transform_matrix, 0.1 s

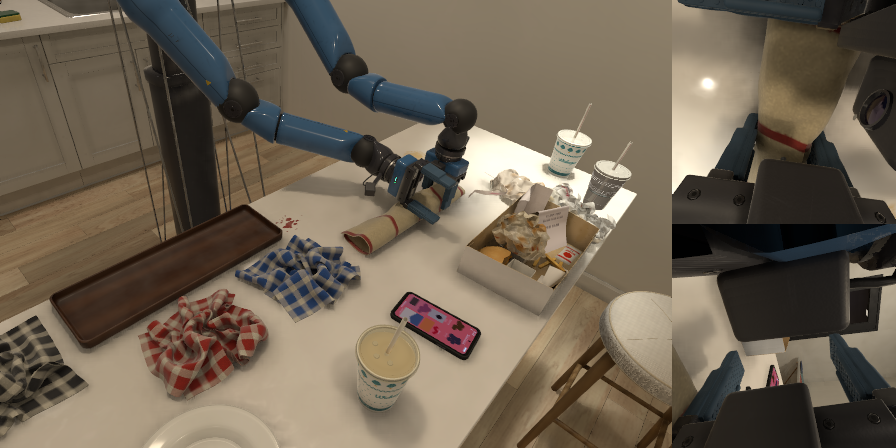R 720 120 1018, 99 -1 -11, 11 0 99, 93. L 660 230 944, 0 0 -100, -100 7 0, 52. Base. Camera 1044 -642 1560, -49 61 -63, 73 68 9
right matrix: 0.006 0.114 0.993 0.720 1.000 -0.003 -0.006 0.120 0.002 0.993 -0.114 1.018; gripper: 0.093
left matrix: -0.066 -0.998 -0.003 0.660 -0.998 0.066 0.002 0.230 -0.002 0.003 -1.000 0.944; gripper: 0.052
base: 0.000 0.000 0.000

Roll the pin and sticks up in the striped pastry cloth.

right matrix: 0.006 0.111 0.994 0.720 1.000 -0.001 -0.006 0.119 0.001 0.994 -0.111 1.019; gripper: 0.094
left matrix: -0.070 -0.998 -0.002 0.660 -0.998 0.070 0.001 0.230 -0.001 0.002 -1.000 0.943; gripper: 0.043
